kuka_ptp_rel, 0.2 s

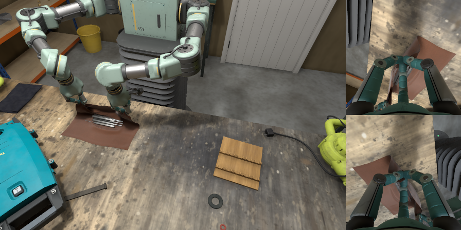R joints 92 37 -102 96 -115 107 70, 473 -212 93, -21 -6 -98, -67 73 10, 0, tips 0 -6 145, 6 3 144, -9 6 145. L joints 89 11 -99 85 -112 105 94, 462 8 88, -21 4 -98, 59 80 -10, 0, tips 0 6 145, 5 -3 144, -9 -6 145. Torso joints 308. Base. Camera 1035 388 787, -64 -18 -74, -28 96 1

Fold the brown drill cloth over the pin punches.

R: PTP_REL {A1 -0.46, A2 -2.66, A3 -1.12, A4 -5.66, A5 -0.16, A6 -0.93, A7 -5.71}
L: PTP_REL {A1 -0.03, A2 -1.94, A3 -1.67, A4 -5.62, A5 0.05, A6 -0.47, A7 -6.52}
